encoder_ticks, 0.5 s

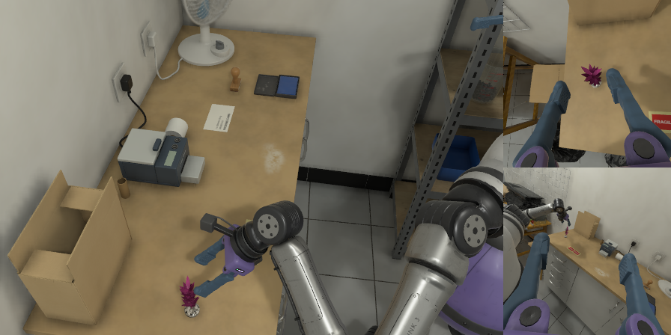R joints 59 37 0 140 -74 69 14, 282 -114 428, 18 98 -7, 98 -18 4, 100. L joints -42 57 69 129 -135 99 52, 292 646 159, 35 57 -75, 85 -52 0, 55. Torso joints 181. Camera -149 852 965, 56 -40 -72, -58 -81 1
2714,2474,2045,3638,1205,2829,2208,100,1571,2695,2834,3510,507,3180,2645,55,181

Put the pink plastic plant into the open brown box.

2717,2474,2044,3637,1205,2829,2209,100,1566,2715,2759,3408,504,3090,2636,45,180
